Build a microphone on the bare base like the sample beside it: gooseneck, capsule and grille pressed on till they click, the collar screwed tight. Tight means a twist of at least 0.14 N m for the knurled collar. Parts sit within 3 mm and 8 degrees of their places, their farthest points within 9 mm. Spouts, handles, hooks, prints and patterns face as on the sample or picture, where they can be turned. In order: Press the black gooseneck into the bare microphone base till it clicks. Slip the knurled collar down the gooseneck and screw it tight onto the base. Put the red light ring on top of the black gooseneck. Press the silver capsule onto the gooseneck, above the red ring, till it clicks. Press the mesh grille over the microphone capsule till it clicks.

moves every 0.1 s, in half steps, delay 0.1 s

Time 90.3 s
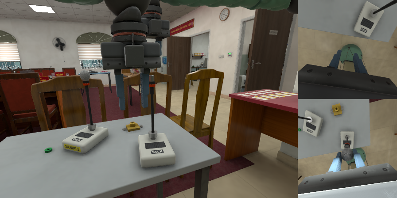C514 R503501371500600500593500537035e629450376 L492524324500600500596500530038e392455249

R501508498
R501518498
R501524498
R503520499
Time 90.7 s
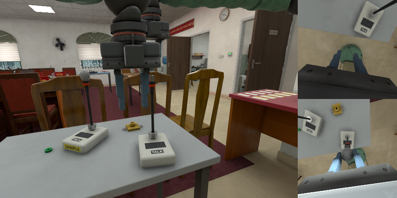C514 R503503370500600500593500537035e629451377 L492524324500600500596500530038e392455249

R503520499e491512505
R504516497
R504516497
R503516499
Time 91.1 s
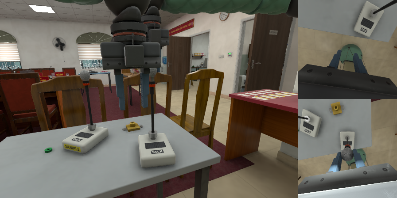C514 R503508370500600500593500537035e629452377 L492524324500600500596500530038e392455249

R503518499
R503518499
R503516499
R503520499
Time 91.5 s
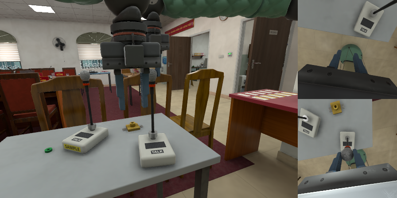C514 R503511370500600500593501537035e629454378 L492524324500600500596500530038e392455249

R503522499
hold
hold
hold
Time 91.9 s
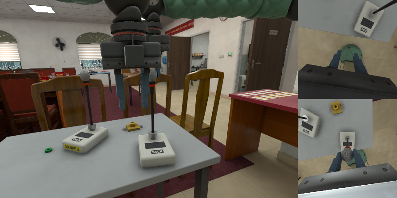C514 R503512370499600500593501537035e629455379 L492524324500600500596500529038e392455250

R504528497501500498511
R504540497e489518508
R503556499e490526511
R503548499e492528512
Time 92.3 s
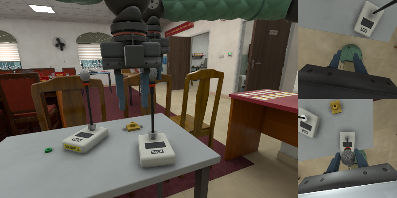C514 R503516370500600500593500537046e628456379 L492524324500600500596500530038e392455250

R504536497e493526510
R504526497e492520507
R504518497
R504516497
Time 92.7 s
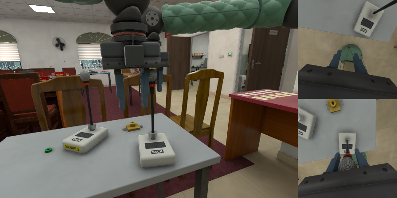C514 R503525371500600500593500537046e628460380 L492524324500600500596500530038e392455249

R503520499
R503528499500500500478
R503534499
R503538499
